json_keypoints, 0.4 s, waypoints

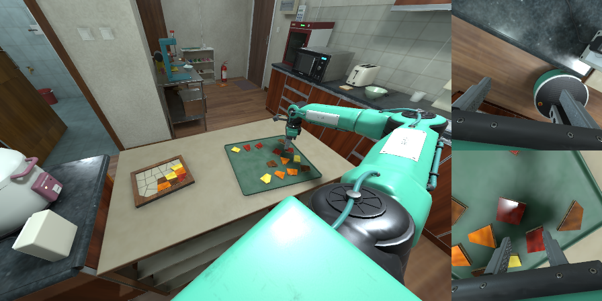R 430 -724 883, 0 -1 -100, 61 -79 0, 49. L 498 463 1057, 0 0 -100, 0 -100 0, 110. Base. Head -37 42. Camera 120 -52 1428, 59 -45 -67, -61 -79 0
{"right": {"points": [430.9, -723.1, 1003.2, 409.2, -696.3, 883.1, 451.6, -751.2, 883.3]}, "left": {"points": [498.0, 463.3, 1177.4, 498.0, 398.2, 1057.5, 497.8, 528.2, 1057.4]}, "base": [0.0, 0.0, 0.000], "head": [-0.654, 0.736]}

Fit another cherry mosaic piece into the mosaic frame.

{"right": {"points": [419.5, -750.6, 986.5, 398.3, -723.3, 866.5, 438.6, -779.8, 866.6]}, "left": {"points": [497.9, 463.9, 1177.2, 498.0, 398.7, 1057.3, 497.8, 528.7, 1057.1]}, "base": [0.0, 0.2, 0.000]}
